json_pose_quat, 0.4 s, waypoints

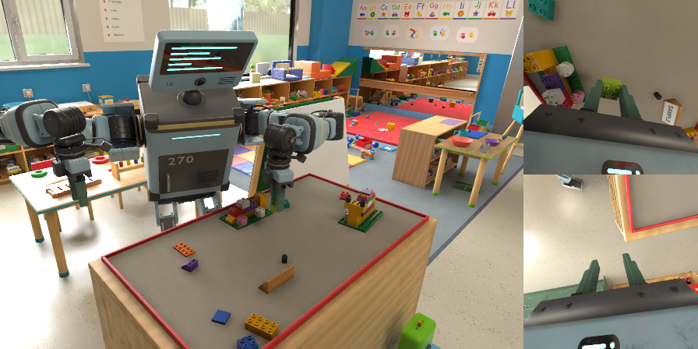R 419 -369 167, 0 0 -100, 92 39 0, 42. L 512 166 105, 1 0 -100, 100 -2 1, 30. Base. Camera 1383 -243 598, -85 35 -38, 37 93 2
{"right": {"position": [0.419, -0.369, 0.167], "rotation": [0.002, 0.554, 0.832, 0.001], "gripper": 0.042}, "left": {"position": [0.512, 0.166, 0.105], "rotation": [0.005, 0.713, 0.701, 0.004], "gripper": 0.030}, "base": [0.000, 0.000, 0.000]}

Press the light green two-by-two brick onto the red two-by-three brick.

{"right": {"position": [0.419, -0.369, 0.168]}, "left": {"position": [0.428, 0.090, 0.113], "rotation": [0.003, 0.589, 0.808, -0.004], "gripper": 0.000}}
